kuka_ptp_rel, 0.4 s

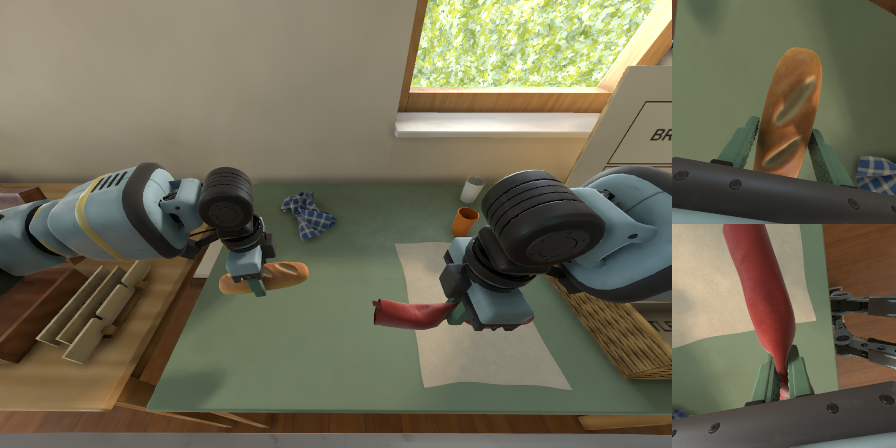R joints 108 50 -75 137 93 -100 -4, 344 -189 175, 0 0 -100, -100 0 0, 10. L joints 108 40 -86 115 85 -92 -7, 444 158 120, 0 0 -100, 99 16 0, 57. Torso joints 420. Base. Head 0 45. Camera 188 0 530, 71 0 -70, 0 -100 0

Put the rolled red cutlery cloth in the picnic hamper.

R: PTP_REL {A1 -0.01, A2 5.09, A3 1.58, A4 1.27, A5 1.46, A6 -0.34, A7 -3.67}
R: GRIP(7.7)
L: PTP_REL {A1 -0.16, A2 -0.45, A3 -0.15, A4 3.01, A5 -0.29, A6 -0.20, A7 -3.97}
L: GRIP(55.8)
